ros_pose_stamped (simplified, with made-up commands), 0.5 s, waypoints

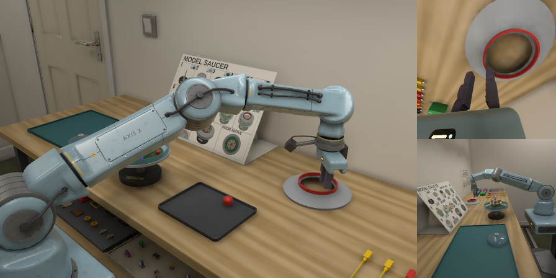R 681 -313 68, -1 0 -100, 71 71 0, 22. Base. Camera -133 -666 552, 67 62 -41, 68 -74 0
pose: {position: {x: 0.6811, y: -0.3128, z: 0.0680}, orientation: {x: -0.384, y: -0.923, z: -0.001, w: 0.003}}
gripper: {position: 0.0220}
base: {forward: 0.0000, left: 0.0000, turn_left: 0.000}

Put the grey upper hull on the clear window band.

pose: {position: {x: 0.6804, y: -0.3161, z: 0.0355}, orientation: {x: -0.384, y: -0.923, z: -0.001, w: 0.001}}
